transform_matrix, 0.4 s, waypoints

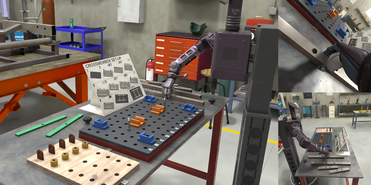R 381 -293 -5, 0 -1 -100, 26 97 -1, 23, tips 13 21 105, 20 57 106, 5 57 105, -8 33 54, -18 33 48. Base. Camera 43 1466 588, 28 -91 -31, -95 -30 3
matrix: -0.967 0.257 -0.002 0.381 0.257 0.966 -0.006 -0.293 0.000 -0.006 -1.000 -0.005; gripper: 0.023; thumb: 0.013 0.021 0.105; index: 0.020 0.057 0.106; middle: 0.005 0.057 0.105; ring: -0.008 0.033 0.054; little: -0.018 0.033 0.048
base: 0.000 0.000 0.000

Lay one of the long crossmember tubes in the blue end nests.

matrix: -0.967 0.256 -0.002 0.381 0.256 0.967 -0.006 -0.293 0.000 -0.006 -1.000 0.009; gripper: 0.008; thumb: 0.016 0.054 0.091; index: 0.018 0.039 0.100; middle: 0.005 0.042 0.099; ring: -0.008 0.033 0.051; little: -0.017 0.033 0.046
base: 0.000 -0.001 0.000
